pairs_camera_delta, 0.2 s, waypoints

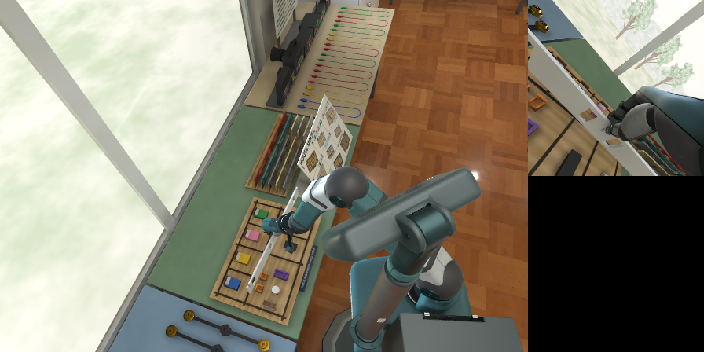R 39 222 1360, 15 44 89, -91 -29 29, 0, tips 15 41 124, 22 55 126, 4 55 126. Base. Camera 2203, -12 -56 -82

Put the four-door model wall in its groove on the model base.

position x=-38 y=+32 z=+33 rotation rx=-0.3 ry=-2.3 rz=-1.4 thumb thumb_x=+3 thumb_y=+23 thumb_z=-11 index index_x=-2 index_y=-13 index_z=-5 middle middle_x=+1 middle_y=-9 middle_z=-5
